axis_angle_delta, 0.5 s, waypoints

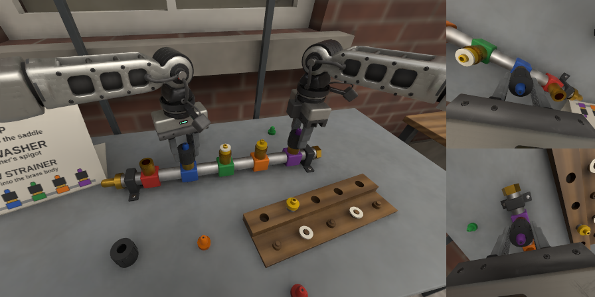R 534 -245 920, 0 -1 -100, -100 -5 0, 40. L 498 58 919, 0 0 -100, -37 93 0, 40. Base. Camera 125 -7 1248, 76 -6 -65, -8 -100 0

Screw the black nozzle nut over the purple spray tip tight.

right position: -0.3 0.7 0.0; rotation: 0.02 -0.01 -1.00 31.6; gripper: 3.4
left position: -0.1 -0.2 0.0; rotation: 0.00 0.01 -1.00 56.1; gripper: 3.4
base: 0.0 0.0 0.0
